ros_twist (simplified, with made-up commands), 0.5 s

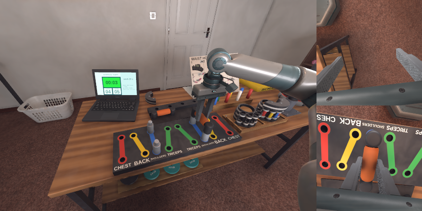R 497 -335 119, 0 0 -100, 0 100 0, 33. L 401 570 224, 0 0 -100, 0 100 0, 128. Base. Head -15 36. Camera 138 -23 501, 78 -22 -59, -27 -96 0

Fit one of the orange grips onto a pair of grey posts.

right_twist: {linear: {x: 0.000, y: 0.000, z: -0.009}, angular: {x: 0.00, y: 0.00, z: 0.00}}
right_gripper: {position: 0.032}
left_twist: {linear: {x: 0.000, y: 0.000, z: 0.000}, angular: {x: 0.00, y: 0.00, z: 0.00}}
left_gripper: {position: 0.128}
cmd_vel: {linear: {x: 0.000, y: 0.000}, angular: {z: 0.000}}
head: {pan: 0.00, tilt: 0.00}
